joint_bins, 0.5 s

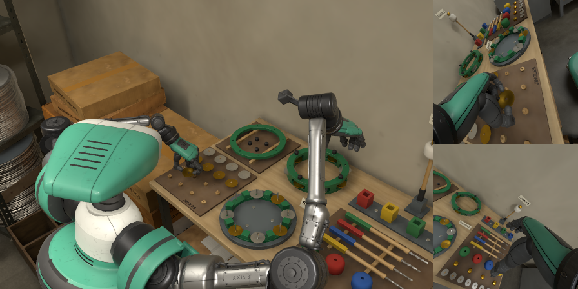R joints 132 59 -75 89 -94 98 -151, 536 -307 417, 0 0 -100, 100 0 0, 96, tips 15 -12 123, 21 106 124, 4 106 125, -13 107 122, -28 104 102. L joints 92 76 -85 109 108 -56 -40, 490 243 65, 0 1 -100, -41 91 1, 23, tips 17 -20 106, 16 -73 108, 6 -43 69, -10 -41 61, -22 -40 56. Torso joints 173. Base. Camera -223 -769 1107, 52 61 -60, 73 -68 -6

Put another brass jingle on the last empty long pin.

128 128 128 128 128 128 128 255 128 128 128 128 128 128 128 128 128 128 128 128 128 128 128 133 69 125 117 92 137 186 52 128 128 128 128 128 128 128 128 128 128 128 128 128 128 128 128 128 128 128
